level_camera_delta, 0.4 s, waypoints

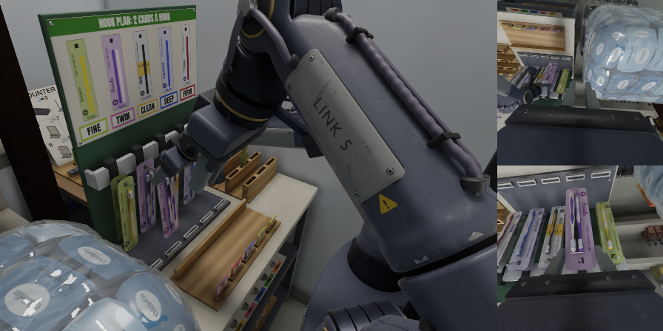R -168 433 620, -54 78 32, -50 1 -86, 57. L -41 236 333, -35 92 20, -50 0 -86, 17. Base. Camera 721, 4 54 84, 100 -8 0

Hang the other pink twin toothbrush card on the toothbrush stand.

R493500506500500500493 L500500501500500500500 B500500500
